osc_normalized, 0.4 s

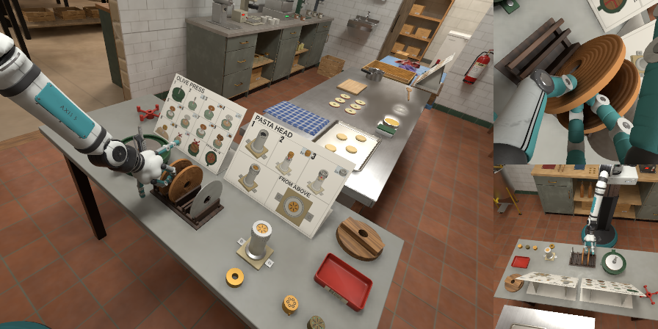R 777 -194 123, 70 -3 -72, -4 -100 0, 7, tips 0 -12 146, 107 -35 135, 6 10 146, -6 10 146, -107 -35 134. Base. Camera 347 -721 739, 68 37 -63, 57 -81 14

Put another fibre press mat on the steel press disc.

[0.002, 0.005, 0.087, 0.000, 0.000, 0.000, 1.00, 0.000, 0.000, 0.000, -0.022, 0.007, 0.015, 0.000, 0.000, 0.000, 0.000, 0.000, 0.000, 0.045, 0.014, 0.032, 0.000, 0.000, 0.000]
